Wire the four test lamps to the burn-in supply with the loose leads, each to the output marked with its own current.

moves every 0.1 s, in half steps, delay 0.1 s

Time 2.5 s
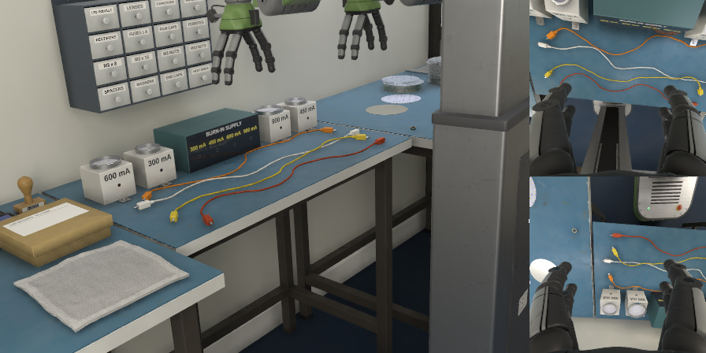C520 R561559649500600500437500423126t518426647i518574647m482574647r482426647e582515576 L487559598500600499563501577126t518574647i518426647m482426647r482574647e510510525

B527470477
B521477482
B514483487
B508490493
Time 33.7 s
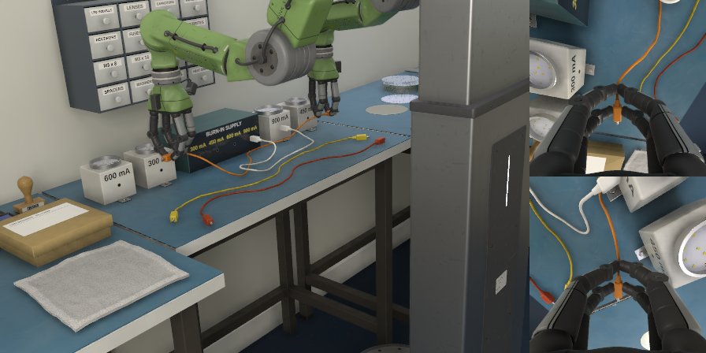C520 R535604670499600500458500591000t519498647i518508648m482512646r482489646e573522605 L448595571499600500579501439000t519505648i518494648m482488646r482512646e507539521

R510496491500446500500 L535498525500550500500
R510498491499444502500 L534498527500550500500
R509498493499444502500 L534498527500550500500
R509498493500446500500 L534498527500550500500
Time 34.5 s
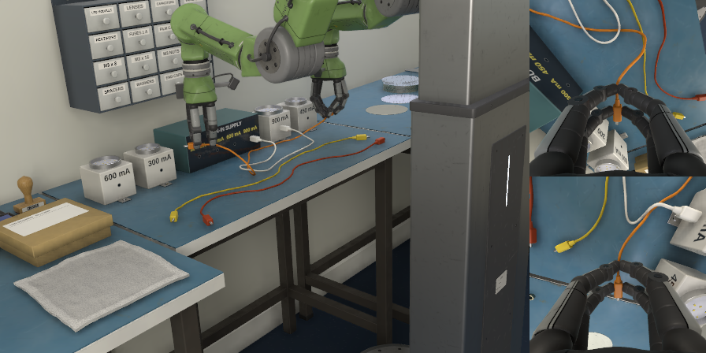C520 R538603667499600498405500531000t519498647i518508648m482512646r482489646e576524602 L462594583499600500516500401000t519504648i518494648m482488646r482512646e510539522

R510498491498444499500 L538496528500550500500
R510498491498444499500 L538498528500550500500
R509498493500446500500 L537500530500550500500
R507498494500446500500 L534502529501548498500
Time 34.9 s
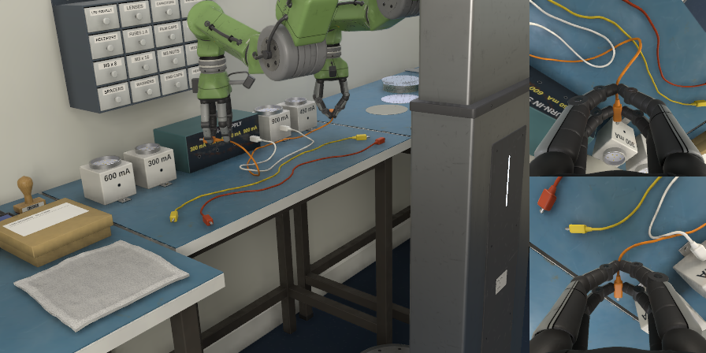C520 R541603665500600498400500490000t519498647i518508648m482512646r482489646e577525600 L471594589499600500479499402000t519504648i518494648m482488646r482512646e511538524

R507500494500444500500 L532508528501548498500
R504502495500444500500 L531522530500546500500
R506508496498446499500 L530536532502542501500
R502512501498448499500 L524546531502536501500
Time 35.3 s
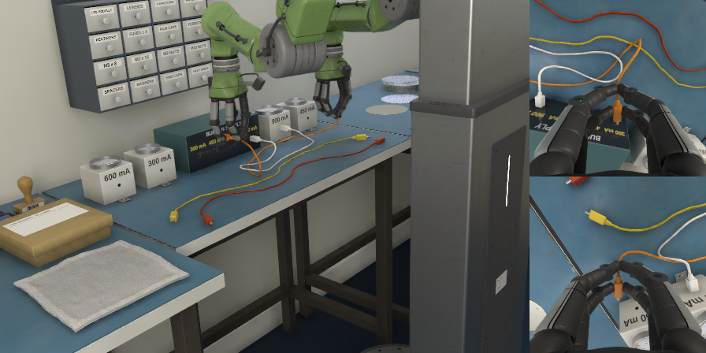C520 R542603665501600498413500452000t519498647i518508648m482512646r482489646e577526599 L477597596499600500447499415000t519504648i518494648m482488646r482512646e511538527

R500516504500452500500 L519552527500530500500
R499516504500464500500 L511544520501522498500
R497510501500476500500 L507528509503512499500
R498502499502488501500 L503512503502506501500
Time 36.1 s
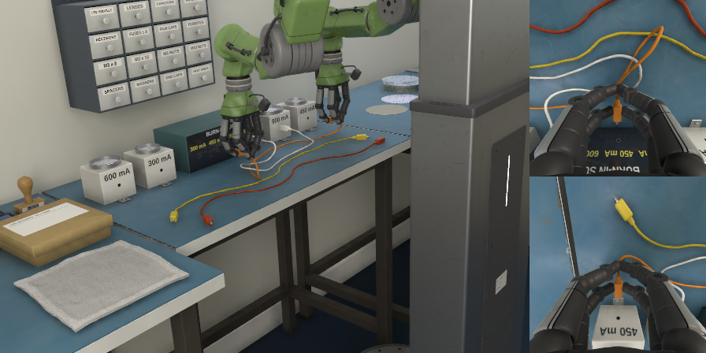C520 R542607666502600498434500425000t519498647i518508648m482512646r482489646e576528601 L481608602499600500430500429000t519503647i518493648m482488646r482512646e511538531

hold
hold
hold
L500500496
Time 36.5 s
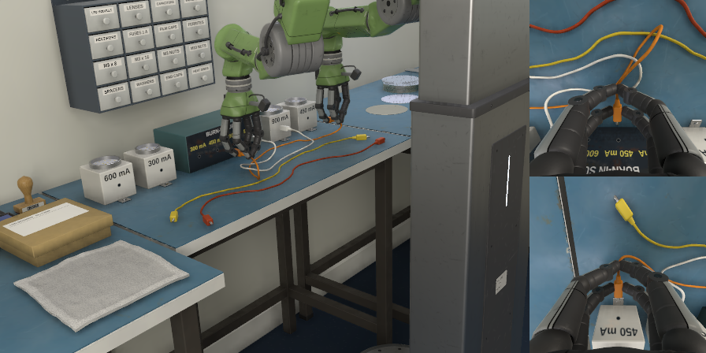C520 R541607666502600498434500425000t519498647i518508648m482512646r482489646e576528601 L481608602499600500430500429000t519503647i518494648m482488646r482512646e511538531

hold
hold
hold
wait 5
R493498506 L491498505
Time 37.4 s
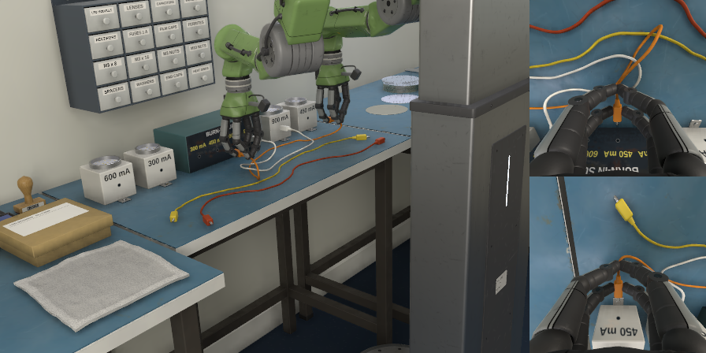C520 R541607666502600498434500425000t519498647i518508648m482512646r482489646e576528601 L481608602499600500430500429000t519503647i518494648m482488646r482512646e511538531

R484500513 L484498513499500497500
R477500521 L477498521496500494500
R473500524502500501500 L474498522496500494500
R474500522 L474498522497500497500
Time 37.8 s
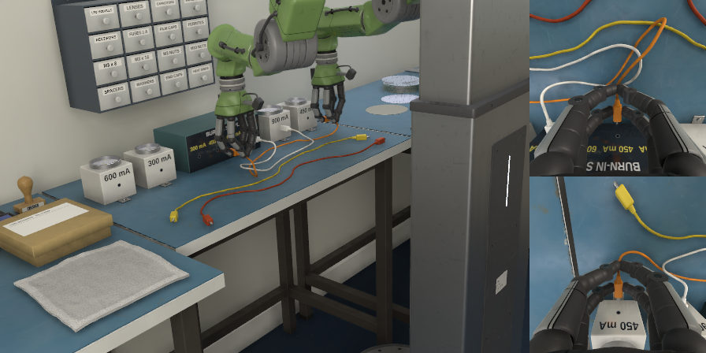C520 R537607670502600498434500425000t519498647i518508648m482512646r482489646e573527606 L477608606503600498430500429000t519503647i518494648m482488646r482512646e507536538

R478500517501500503500 L477498519
R485500511 L484498513
R490498509 L491500507500498500500
R493502506 L492502503
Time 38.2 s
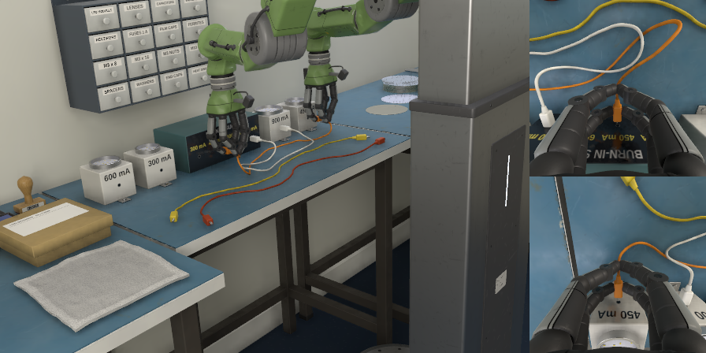C520 R533608673501600499434500425000t519498647i518508648m482512646r482489646e570526609 L473608609503600497430500428000t519503647i518494648m482488646r482512646e504534542

R492504503 L491504505
R492504503 L494504504
R491500505 L493502506
R488496508 L490498509
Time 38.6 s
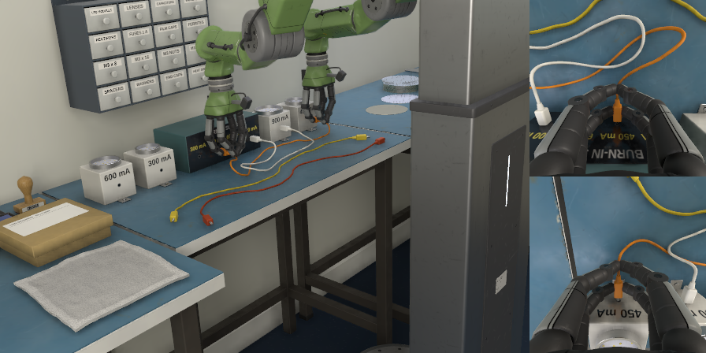C520 R532609674502600498434500425000t519498647i518508648m482512646r482489646e569526611 L472609611503600496431500428000t519503647i518494648m482488646r482512646e503533544

R484496513 L484496513
R480496518 L481496516
R477494521 L479496520
R479494520 L480494518
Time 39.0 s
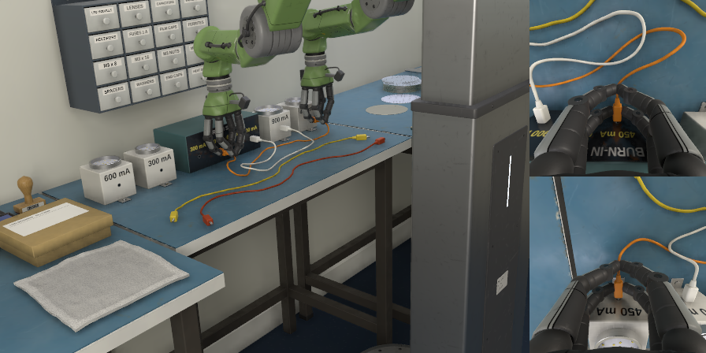C520 R531609675502600498434500425000t519498647i518508648m482512646r482489646e567525614 L471609612504600496431500428000t519503647i518494648m482488646r482512646e501531547

hold
hold
hold
hold
R480494518 L484498513
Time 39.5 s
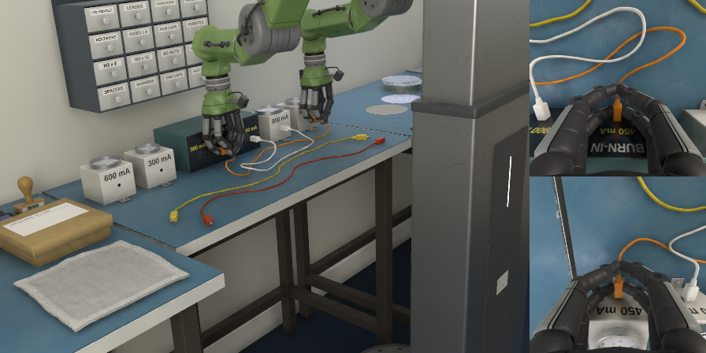C520 R531609675502600498434500424000t519498647i518508648m482512646r482489646e567525614 L470609612504600496431500428000t519503647i518494648m482488646r482512646e500531548

R477494519 L483498515
R477494521
R476494523 L482498517
hold
R480496518
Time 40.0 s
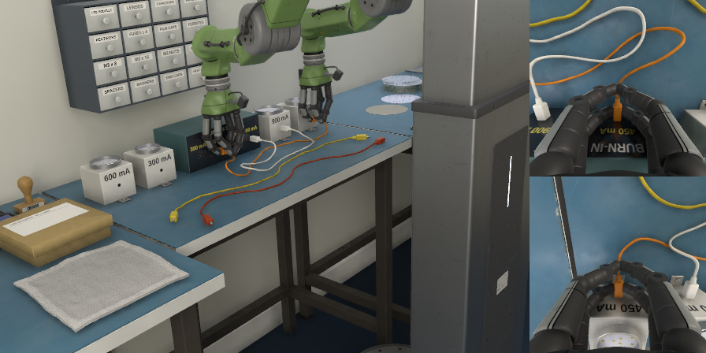C520 R530609676502600498434500424000t519498647i518508648m482512646r482489646e566524615 L470609612504600496431500428000t519503647i518494648m482488646r482512646e500531548

hold
hold
R486496514 L487498512
R491498507 L491498507
R494498504 L494498504
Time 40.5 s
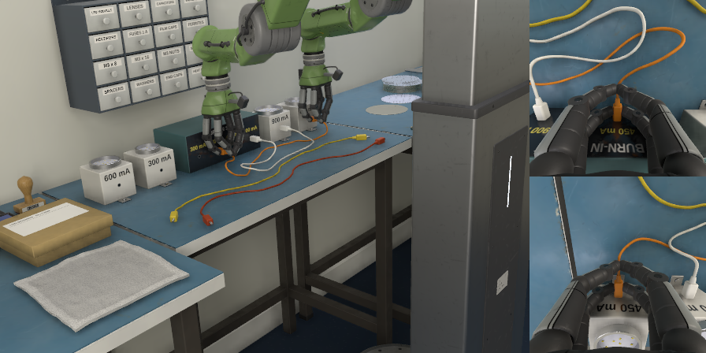C520 R530609676502600498434500425000t519498647i518508648m482512646r482489646e567525614 L470609612504600496431500428000t519503647i518494648m482488646r482512646e501531547

R497498501 L497498501
R501498498 L498498499
R501498498 L501498498
R501500496
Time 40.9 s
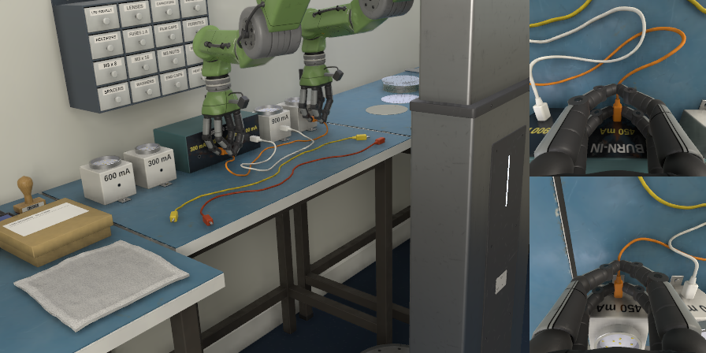C520 R531609676501600499434500425000t519498647i518508648m482512646r482489646e568525613 L470609612504600497430500428000t519503647i518494648m482488646r482512646e501532546

hold
L501498498
hold
hold
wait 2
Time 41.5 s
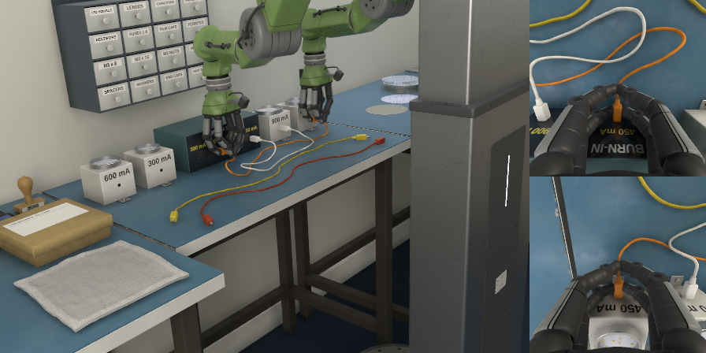C520 R531609676501600499434500425000t519498647i518508648m482512646r482489646e568525612 L470609612503600497431500428000t519503647i518494648m482488646r482512646e502532545

L503498497
hold
hold
R500498500 L498498499
R497498503t500519488i500470481m500473485r500527485 L497498503t500481488i500530481m500527485r500473485
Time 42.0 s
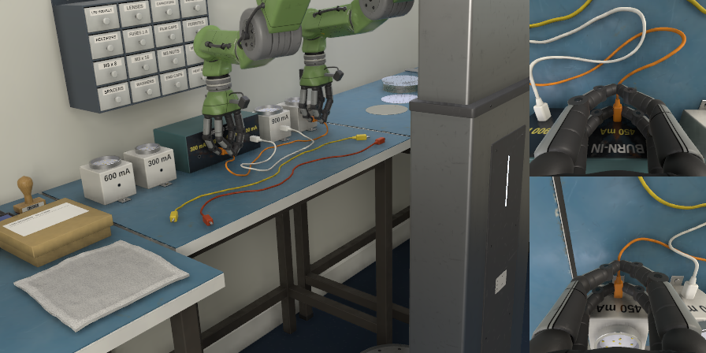C520 R531609676501600499434500425000t519498647i518508648m482512646r482489646e568525612 L470609612503600497431500428000t519503647i518494648m482488646r482512646e502532545

Rt500502495i500488492m500488494r500511494 L497498503t500497495i500511492m500512494r500488494
Rt500488499i500507498m500503500r500496500 Lt500512499i500492498m500497500r500503500
R500500500t500486500i500512500m500507501r500492501 L500500500t500515500i500487499m500493500r500507500
R503498497t499484501i500514501m500507501r500491501 L501498496t500515501i500487501m500492500r500508500
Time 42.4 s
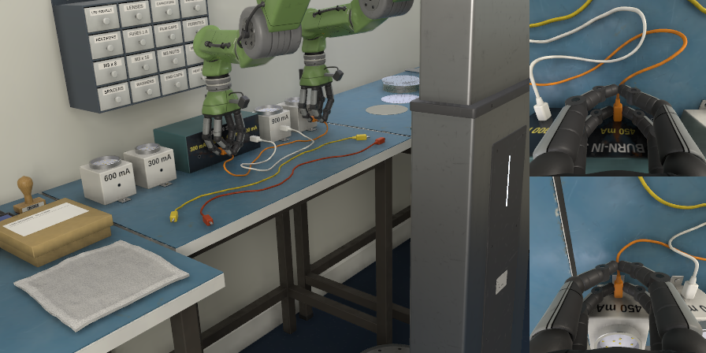C520 R531609676501600499434500425006t519489646i518511646m482515646r482486646e568525613 L470609612503600497431500428007t519512646i518489645m482486646r482515646e502532546

R506488490t500491501i500509501m500506501 L506490491t500508501m500493501r500507501
R510474480t500497500i500503500m500502500r500498500 L508476486t500502501m500497501r500502501
R515454467 L509454478t500499500
R521446459500506500500m500499500e524504458 L509440467m500501500
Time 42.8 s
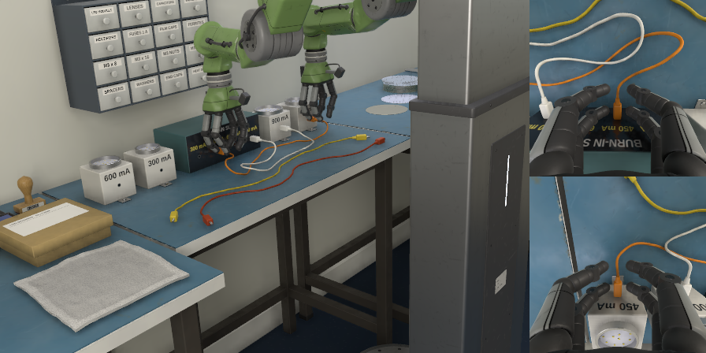C520 R532604672501600499434500425023t519481646i518519647m482520647r482480647e571525608 L471604610503600497431500428022t519520647i518481646m482480647r482520647e503533542

R518458466500524500500 L504444458500488500500
R513480479500544500500 L495458453500474500500
R510492485500552500500 L488476450498462499500
R510494487501554498500 L483488450498454499500
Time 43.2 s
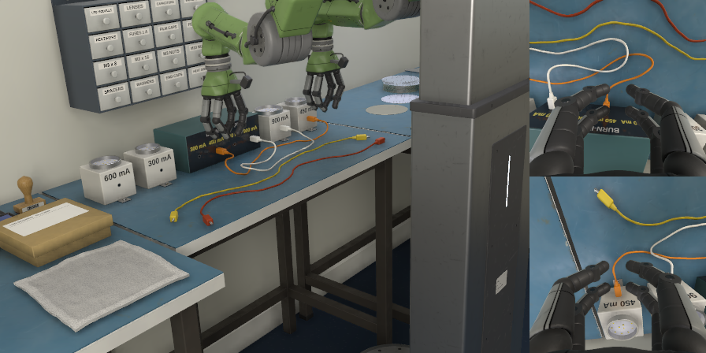C520 R536598667500600499416500445023t519481646i518519647m482519647r482480647e575525602 L471595600503600498444500417022t519519646i518481646m482480647r482520647e506534534

R510494485499554497500 L482496448497452501500
R514494482500556500500 L481498445499450502500
R514496482500554500500 L481498445499450502500
R514496482500554500500 L482498443499450502500
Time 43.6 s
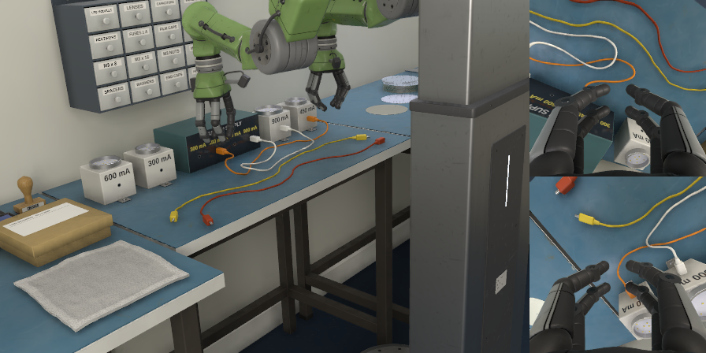C520 R538597664501600499402500483022t519481646i518519647m482519647r482480647e577524599 L467594590503600499477500403022t519519646i518481646m482480647r482520647e508537526

R514498482500554500500 L481498445499450502500
R516500483500554500500 L481500445500450500500
R516500483500554500500 L481500445500450500500
R513498484502554501500 L481498445499450502500
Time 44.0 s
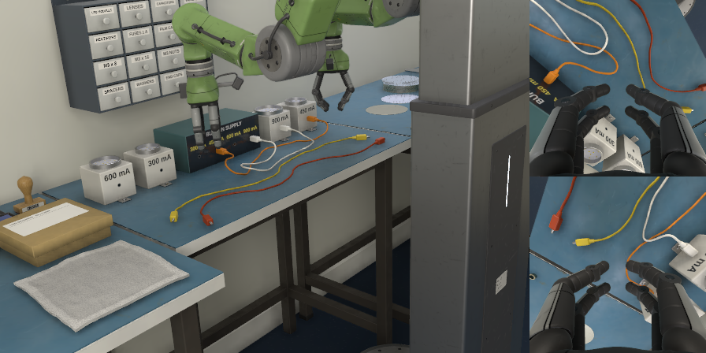C520 R541597660500600499403500523022t519481646i518519647m482519647r482480647e579523595 L463594578503600500514500401022t519519646i518481646m482480647r482520647e511538519

R513500484502554501500 L480498447497452501500
R514500482500556500500 L481498445497450501500
R514500482500556500500 L481498445499450502500
R514502482500554500500 L481500445499450502500
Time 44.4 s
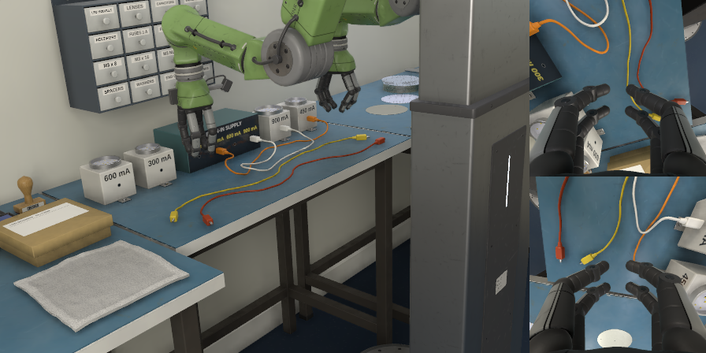C520 R544597657500600499420500560022t519481646i518519647m482519647r482480647e582522591 L458594566502600501549499413022t519519646i518481646m482480647r482520647e514539514

R515502484500554500500 L480498447499452502500
R516504483500554500500 L483500446499450502500
R514504482501554498500 L482502448499450502500
R514506482501554498500 L482506448499450502500
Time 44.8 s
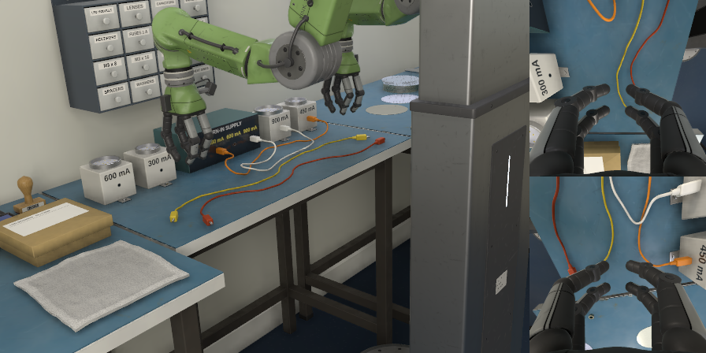C520 R547598654500600500450500586022t519481646i518519647m482519647r482480647e584521587 L454594555501600501578500437022t519519646i518481646m482480647r482520647e517540511

R516506483500554500500 L483512446499452502500
R516506483500554500500e510510480 L481518445497452501500e509504495
R514506482500552500500e510522480 L482524448497452501500e506506496
R512506486500548500500e509522482 L484526455497456501500e505508498
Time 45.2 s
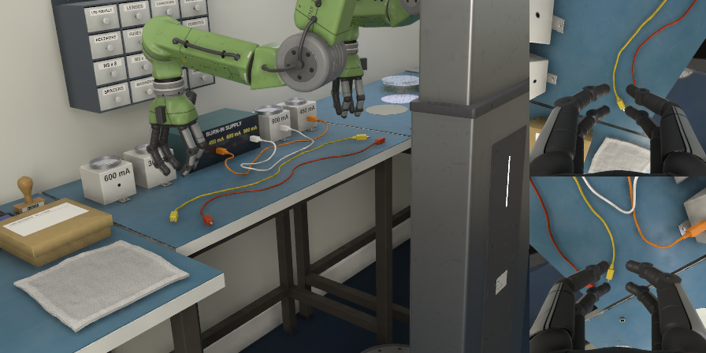C520 R550600650500600500487500599022t519481646i518519647m482519647r482480647e586523583 L450598544500600501595500469022t519519646i518481646m482480647r482520647e519541510

R511504489500536500500e507512488 L488520465499470502500e503502499
R507502492500522500500 L494512478500482500500
R504502495500510500500 L498504488500490500500
hold
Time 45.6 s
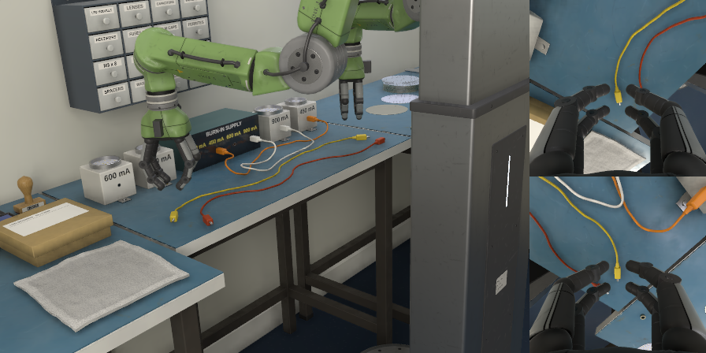C520 R551600648500600500506500600022t519481646i518519647m482519647r482480647e587524581 L448601539500600501599500485022t519519646i518481646m482480647r482520647e519541509

hold
hold
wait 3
R503508499 L500510500500494500500
R503522499 L498522499499486502500
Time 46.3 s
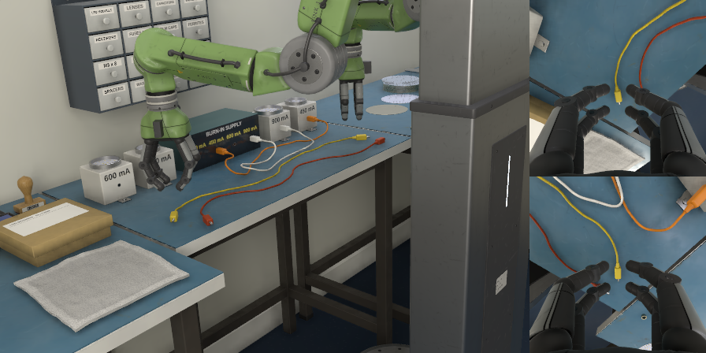C520 R551601649500600500506500600022t519481646i518519647m482519647r482480647e587525582 L448601539500600500599500486022t519519646i518481646m482480647r482520647e519541509

R503540499 L497536497499476502500
R503552497 L496546499500472500500
R503548497 L498546499500482500500
R501538498 L501540498
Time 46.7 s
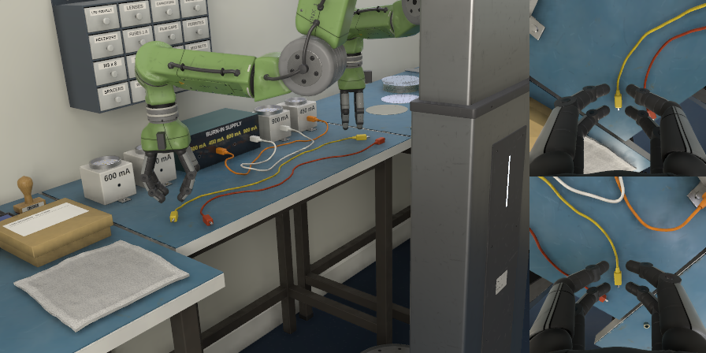C520 R551610648500600500506500600022t519481646i518519647m482519647r482480647e586527583 L447610539500600500600500502022t519519646i518481646m482480647r482520647e518543510

R501528498 L503532499
R501520498 L501524498
R503512497
L501502498
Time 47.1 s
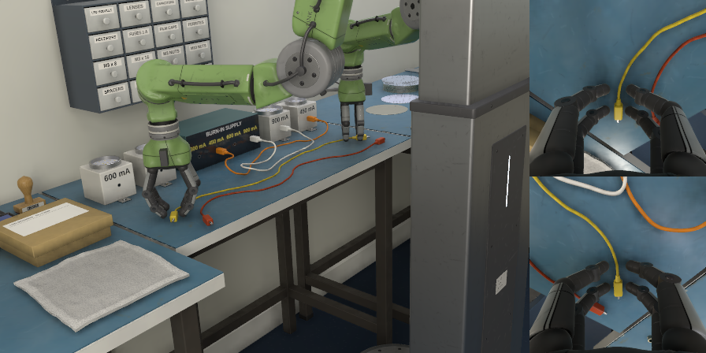C520 R551616648500600500506500600022t519481646i518519647m482519647r482480647e586529584 L447616539500600500600500503022t519519646i518481646m482480647r482520647e518543510

R501500498501500498500
hold
hold
hold
